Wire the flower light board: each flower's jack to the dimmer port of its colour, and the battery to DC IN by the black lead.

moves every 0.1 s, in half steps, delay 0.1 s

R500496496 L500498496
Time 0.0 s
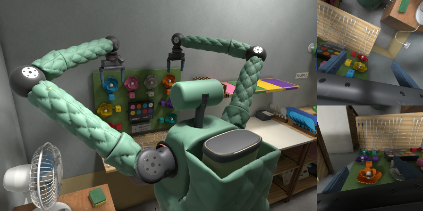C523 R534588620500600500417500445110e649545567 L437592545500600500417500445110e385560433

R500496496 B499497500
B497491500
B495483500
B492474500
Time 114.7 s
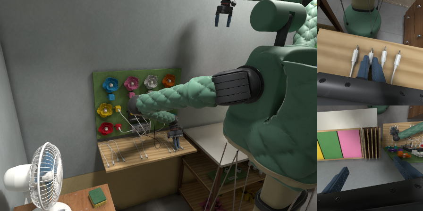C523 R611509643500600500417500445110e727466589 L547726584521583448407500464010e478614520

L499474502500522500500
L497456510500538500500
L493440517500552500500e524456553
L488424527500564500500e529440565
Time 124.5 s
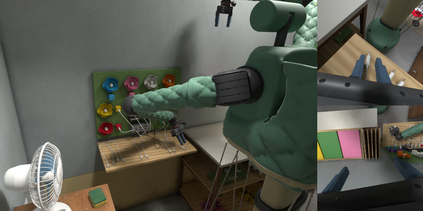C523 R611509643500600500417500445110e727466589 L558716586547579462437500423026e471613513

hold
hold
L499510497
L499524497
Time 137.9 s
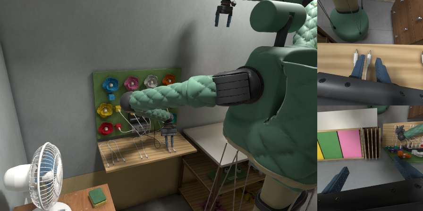C523 R611509643500600500417500445110e727466589 L531718575511583445402500480026e468607512

L502528496
L500528496
L499520497
L499510497
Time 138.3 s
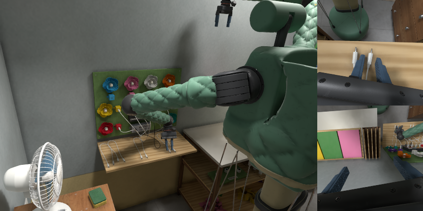C523 R611509643500600500417500445110e727466589 L532725575511583445402500480026e470611513

hold
L499498497501500498500
L499498497501500498474
hold
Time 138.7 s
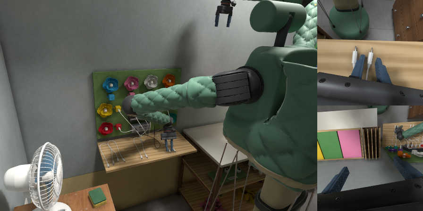C523 R611509643500600500417500445110e727466589 L532726575511583445402500480026e470612513

hold
hold
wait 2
L501490498500510500500
L501478503500524500500e515484531
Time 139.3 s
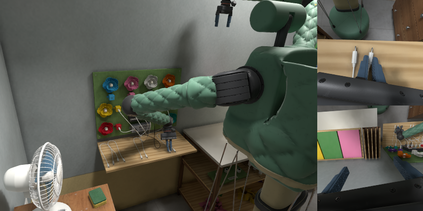C523 R611509643500600500417500445110e727466589 L531726575511583445402500480010e470612512

L502460513502540501500e520470547
L501446523502552501500e524460556
L503432533499562502500
L501422541499568502500
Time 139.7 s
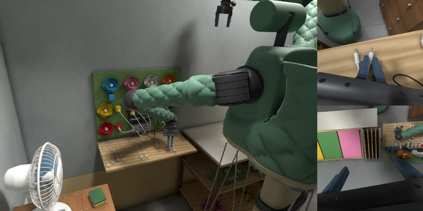C523 R611509643500600500417500445110e727466589 L532718578496584445400500508010e473605520

L500416546500572500500
L500416546500570500500e528430558
L502414547500570500500e529424556
L503414545499568502500e524426545
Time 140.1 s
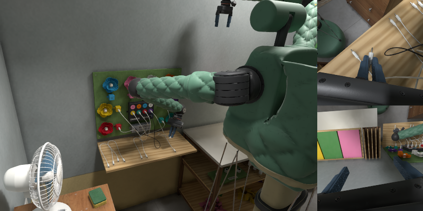C523 R612510643500600500417500445110e727466589 L532701588468583455419500558010e477590532

L503414545502570501500e518426535
L502412547500570500500e516424529
L501414544500568500500e510422519
L503412545500570500500e509422514
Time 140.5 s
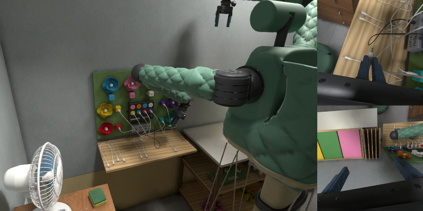C523 R611509643500600500417500445110e727466589 L533682599449583478460500592010e480572539

L502414542500570500500e501420503
L502416542502570501500e495420493
L502414542502572501500e491426486
L502418539500570500500e484428475
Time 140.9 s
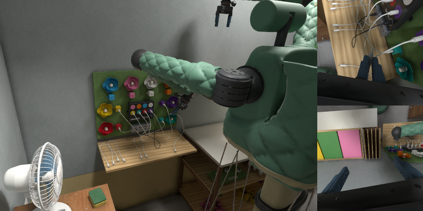C523 R611510643500600500417500445110e727466589 L534664610445583508513499599010e479552538

L498416542500572500500
L500426538500572500500
L496428541500570500500
L494438540500566500500
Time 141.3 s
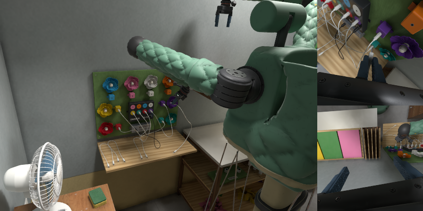C523 R611509643500600500417500445110e727466589 L535647619457583536563500577010e474535531

L493454535501556498500e479470466
L492466532501546498500
L491478529500526500500
L492490523
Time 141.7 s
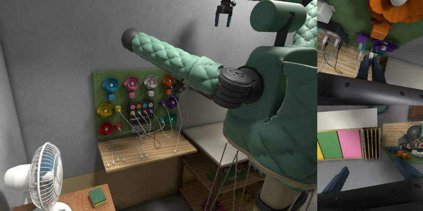C523 R611509643500600500417500445110e727466589 L533636628476583550590500543010e469526522

L495494513
hold
hold
hold
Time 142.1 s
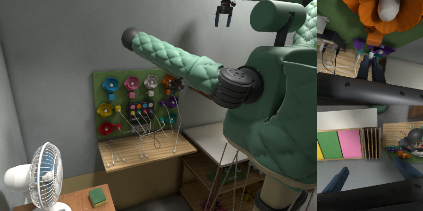C523 R612510643500600500417500445110e727466589 L532635632477583551591500540010e470526522

L498496495
hold
hold
L500496496
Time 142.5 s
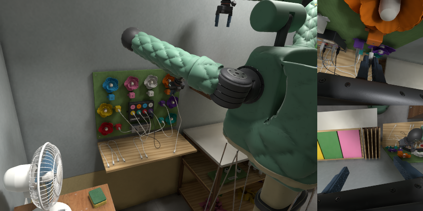C523 R611509643500600500417500445110e727466589 L532635631477583551591500541010e470526522

hold
hold
hold
L498498499
L495498504
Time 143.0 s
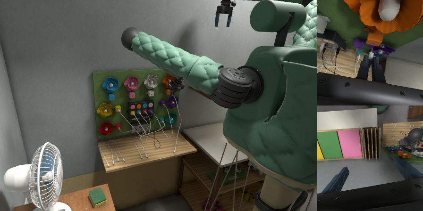C523 R612510643500600500417500445110e727466589 L532635631477583551591500541010e470526522

L496496507
L497496505
L497498505
L494498506
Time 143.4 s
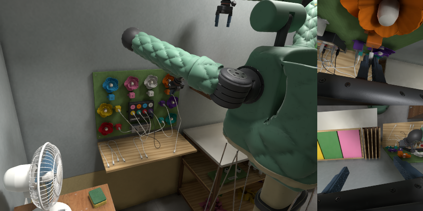C523 R611509643500600500417500445110e727466589 L531635633477583551591500541010e470526523

L493496510
L493496510
L492496511
L492496511502498501500
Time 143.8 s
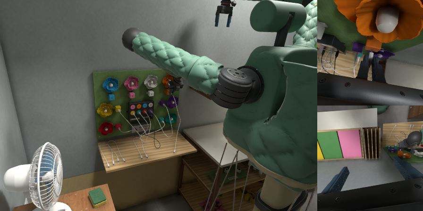C523 R611509643500600500417500445110e727466589 L530635636477583551591500541010e470527523

L492496511
L491498513
L490498515
L491498513
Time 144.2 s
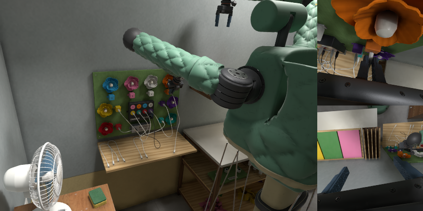C523 R612509642500600500417500445110e727466589 L530635637477584550591500541010e471527524

hold
L492498511504500500500
hold
hold
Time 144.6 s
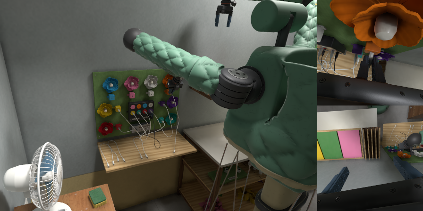C523 R612509642500600500417500445110e726466589 L530635637478584549591500541010e471527525

L493498510
L496498503
L501498494
L502496492
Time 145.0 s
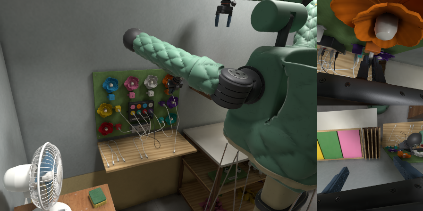C523 R611509643500600500417500445110e726466589 L530635637478584550591500541010e471527524

hold
hold
L501496494500500500512
hold
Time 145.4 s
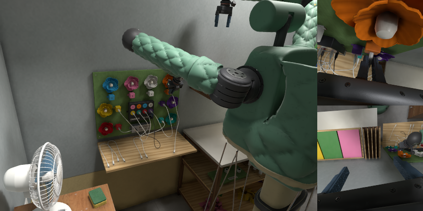C523 R611510643500600500417500445110e727466589 L530635637477583551591500541010e471527524

hold
hold
L499498493
L505494482
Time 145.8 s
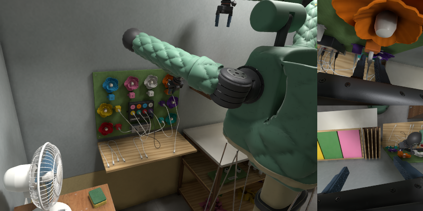C523 R612509643500600500417500445110e727466589 L530635637477583551591500541022e471527524

L512490465
L522486442496496498500e498486492
L531486421493486496504
L535494410483468489500
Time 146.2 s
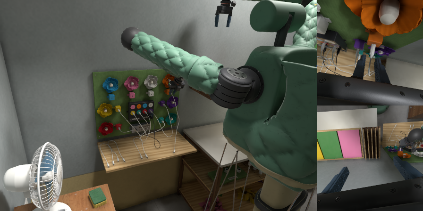C523 R611510643500600500417500445110e727466589 L532633630477584550591500542022e469525521

L534508407475452482500
L529522411471444478500e501524512
L524536422473442474500e494536508
L518548428478438473500e488556505
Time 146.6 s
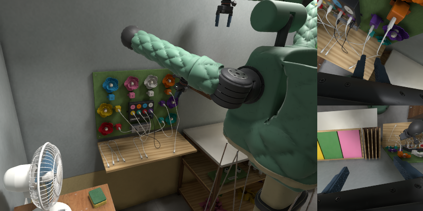C523 R612509642500600500417500445110e727466589 L540635610475593528573499569022e469525521

L513554434483436473500e480566496
L510562439488434476500e479570493
L509568446494436481500e478570490
L508576447496434486500e484574496
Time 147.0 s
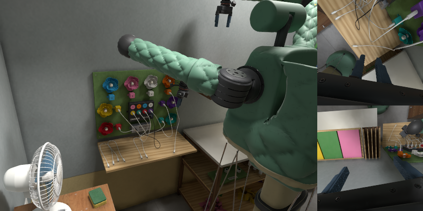C523 R611510643500600500417500445110e726466589 L543647597486599506532499595026e465536519

L504578454498436492500e489570499
L501582460500436500500
L499588463499436506500
L497588467496436512500
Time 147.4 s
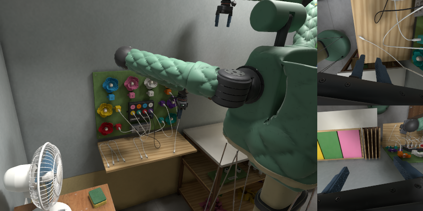C523 R612509642500600500417500445110e727466589 L544665587491600499483500599026e462550518

L495592468491436516500e526566537
L495586472488440518500
L494590474484442521500
L493588478479444523500
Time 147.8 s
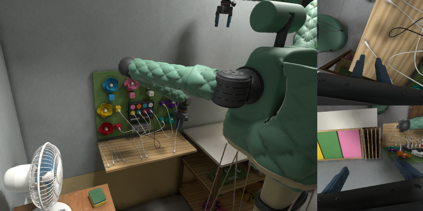C523 R611510643500600500417500445110e727466589 L543686580483598486439501580026e466564524

L493586478475444521500e546580541
L493582480472446519500e548578537
L491572486472454514500
L495562488476460512500
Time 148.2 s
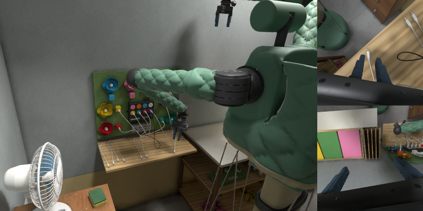C523 R611509643500600500417500445110e727466589 L541705576479590461412500547026e475580532

L496546491480468507500
L498528495486478504500
L497518496490486502500
L499506497495494502500
